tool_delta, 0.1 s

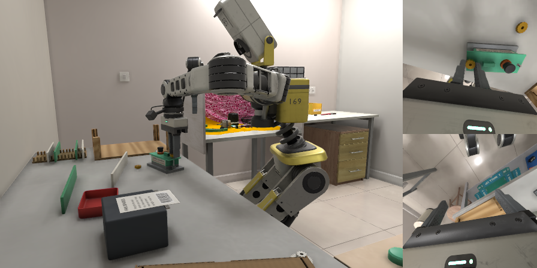R -32 107 1295, 0 100 0, 1 0 -100, 110. L -93 216 903, 0 100 0, -49 0 87, 21. Base. Camera 1022, 0 17 99, 100 2 0

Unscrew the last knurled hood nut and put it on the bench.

R500500500 L500502500500500467479 B500500500
